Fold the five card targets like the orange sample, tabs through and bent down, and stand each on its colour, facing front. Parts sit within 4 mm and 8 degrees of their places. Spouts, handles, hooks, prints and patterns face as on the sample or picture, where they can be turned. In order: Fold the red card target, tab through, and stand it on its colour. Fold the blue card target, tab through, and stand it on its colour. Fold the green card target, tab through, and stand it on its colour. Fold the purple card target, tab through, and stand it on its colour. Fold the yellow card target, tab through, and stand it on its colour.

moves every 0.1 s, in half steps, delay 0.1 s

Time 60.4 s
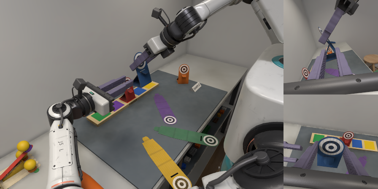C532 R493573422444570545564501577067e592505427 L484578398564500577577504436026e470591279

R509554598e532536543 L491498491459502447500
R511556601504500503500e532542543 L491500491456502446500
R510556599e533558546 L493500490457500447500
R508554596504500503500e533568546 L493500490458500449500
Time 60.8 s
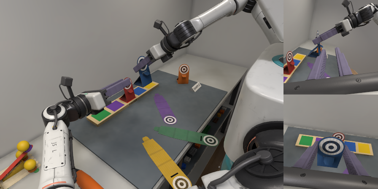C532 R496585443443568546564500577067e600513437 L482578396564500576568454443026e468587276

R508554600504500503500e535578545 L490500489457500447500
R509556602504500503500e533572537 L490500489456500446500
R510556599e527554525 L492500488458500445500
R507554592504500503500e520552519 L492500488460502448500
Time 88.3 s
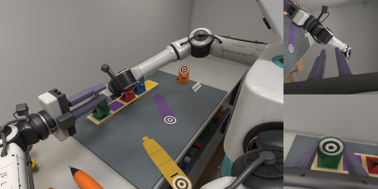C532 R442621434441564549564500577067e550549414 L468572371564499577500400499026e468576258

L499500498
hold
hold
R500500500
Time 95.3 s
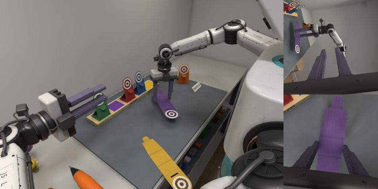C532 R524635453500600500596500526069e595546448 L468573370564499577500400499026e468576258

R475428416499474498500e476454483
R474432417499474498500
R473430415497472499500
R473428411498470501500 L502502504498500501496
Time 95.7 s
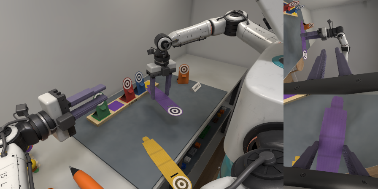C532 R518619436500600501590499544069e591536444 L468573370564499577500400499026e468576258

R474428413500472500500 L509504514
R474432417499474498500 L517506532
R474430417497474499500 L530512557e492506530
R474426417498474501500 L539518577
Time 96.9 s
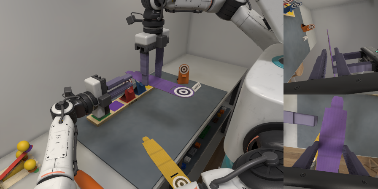C532 R506578399500600500564500577069e575518428 L487578401564500577500400500022e466582278

hold
hold
L506500508
L516500519
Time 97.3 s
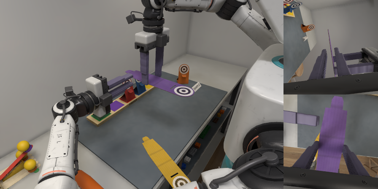C532 R506578399500600500564500577069e575518428 L487578401564501577500400500022e466582278

R500500500 L525500530499500498500
L530500534
L525500530
L519500522
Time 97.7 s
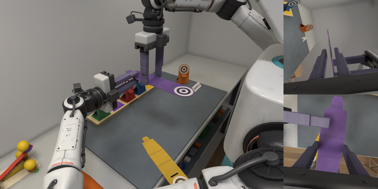C532 R506578399500600500564500577069e575518428 L493578408564500577500400501022e466582282

L509500514500498500500
hold
hold
L499500498500500500478
hold
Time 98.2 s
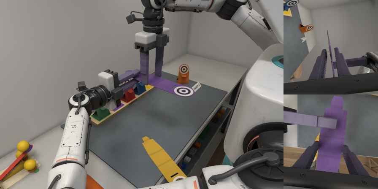C532 R506578399500600500564500577069e575518428 L494578410564500577500400501022e467583285

hold
hold
R500500500500500500517
hold
hold
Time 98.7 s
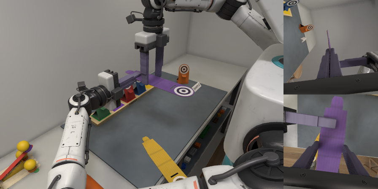C532 R506578399500600500564500577069e575518428 L494578410564500577500400501000e467583285

hold
hold
hold
R500496500
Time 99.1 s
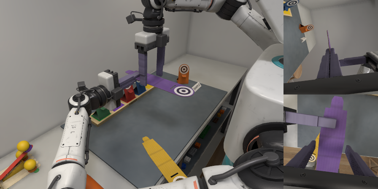C532 R506578399500600500564500577086e575518428 L494578410564500577500400501000e467583285

R500478500
R498460501500500500460 L500500500502500504500
R491452509502498499460 L500500500511500514500
R479452517502498499460 L500500500524500531500
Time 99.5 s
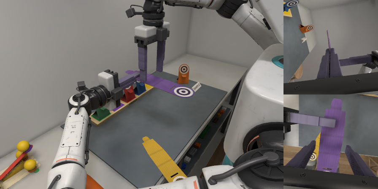C532 R506572399500600500564500577086e575516427 L494578410564501577502400499000e467583285

R461456530500500500460 L500502500539500550500
R448462540500500500460 L502500499554500565500
R449466542500500500460 L503500501560500573500
R454470538500500500460 L500498500561500575500e510520506
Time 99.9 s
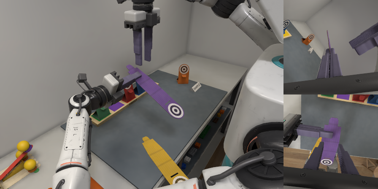C532 R497562407501600500563500577029e569515420 L494578410563500577541415467000e468587285

R460484532 L500500500555500569500
R465500528 L500500500546500558500
R470514525 L500500500534500543500
R476522520 L500500500523500529500
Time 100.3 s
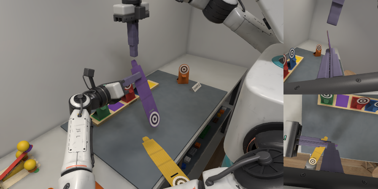C532 R489560413501600499563500577000e560517411 L494578410563501577572462442000e470591287

R487532511 L500500500511500514500
R498536501 L500500500504500505500
R514522491
R524504480
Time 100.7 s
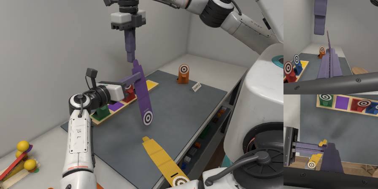C532 R487567415501600500563500577000e558521411 L494578410563500577575474439000e471592287

R528494475
R528492475
R527498478e526484516
R523506482
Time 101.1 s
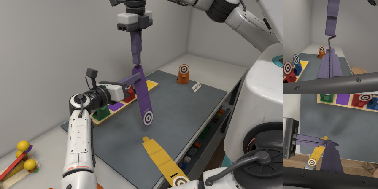C532 R493566410500600500563500577000e564518418 L494578410563500577575474439000e471593287

R516516488
R510524493
R505526496
R503522496
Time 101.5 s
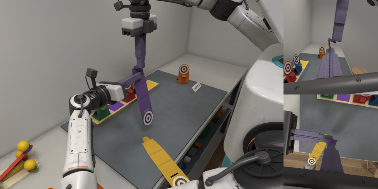C532 R496569407500600500563500577000e568517421 L494578410563501577575474439000e471592287

R502512499
R502502499
R506494495
R511484490501500502540 L500500500499500498500
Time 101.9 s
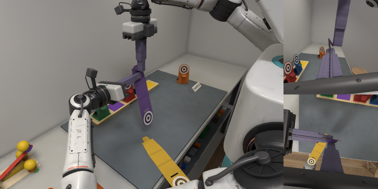C532 R497572407500600500564500577000e569518422 L494578410563500577575474439000e471592287

R513472489504500503540 L500500500489500487500
R512460492506500508540 L500500500479500475500
R497452504512500516540 L500500500468500460500
R481446516518500524540 L500500500460500448500
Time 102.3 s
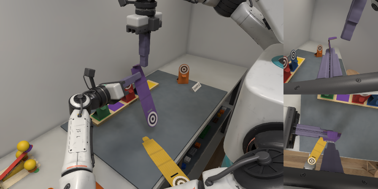C532 R499565405495600504564500577004e572515422 L494578410563501577570457443000e471592287

R473444522522500527540 L500500500454500440500
R470444525522500527540 L500500500446500433500
R468446526522500527540 L500500500444500429500
R467446525522500527533 L500500500444500429500
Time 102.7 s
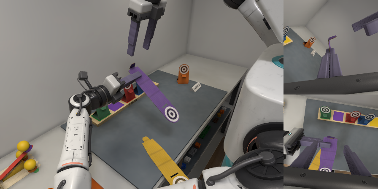C532 R493552410476595520564500577086e577508421 L494578410563500577538413469000e469587286

R467442525523500529500 L500500500444500429500
R468440526523500529500 L500500500444500429500e487466495
R470442525523500529500 L500500500442500430500
R473448522519500526500 L498500501442500430500
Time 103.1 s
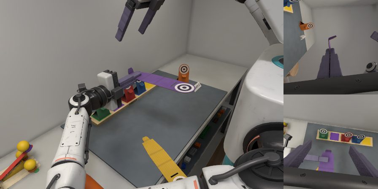C532 R486540416457583536564500577108e582503419 L494578410563500577487402511000e466582285

R481460516514500520500 L500500500443500428500
R487474511511500513500 L500500500443500428500
R494486505 L500500500444500429500
L500500500444500429500
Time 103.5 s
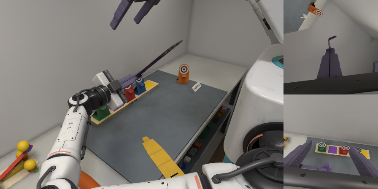C532 R482532419446572544564500577108e585501419 L494578410563500577441436549000e464576284

L500500500444500429500
L500500500445500431500
L500500500449502436500
L500500500455502444500
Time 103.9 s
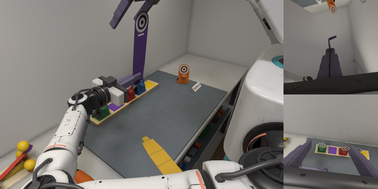C532 R482531419446572544564500577108e585501419 L494578410563500577423499563000e463570284

L500500500464500457500
L502500499474500468500
L502500499487500482500
hold
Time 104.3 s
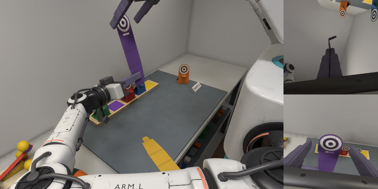C532 R482532419447572544564500577108e585501419 L494578410564500577428537559000e462566285

hold
hold
R495506503501500502474
R490512507
R484518512
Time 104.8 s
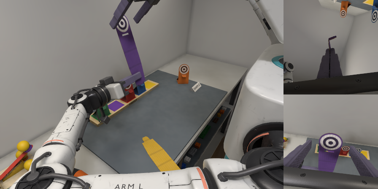C532 R482532419446572544564500577108e585501419 L495578410563500577428538559000e462566285

R480520514
R483518510503498501500
R488512508
R495506504
